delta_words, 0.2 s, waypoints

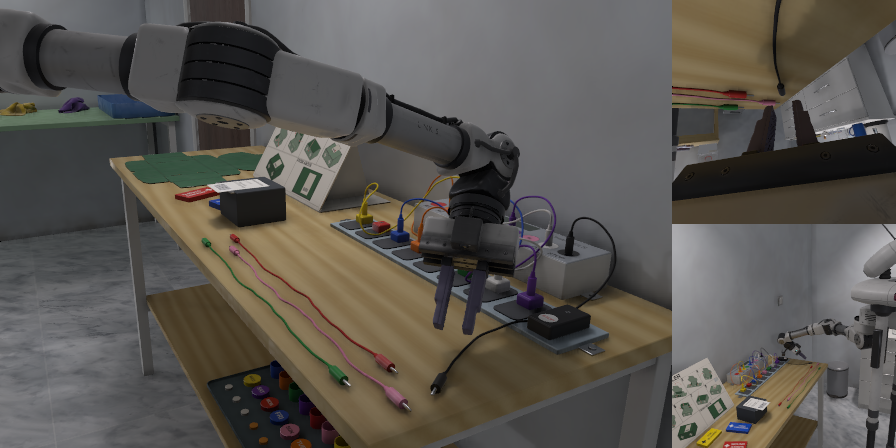R 137 307 616, -27 71 -65, 92 1 -38, 23. Base. Camera 368, 0 30 96, 100 0 0

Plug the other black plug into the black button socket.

R left 10 down 23 near 21 tipaway 0 B501500500
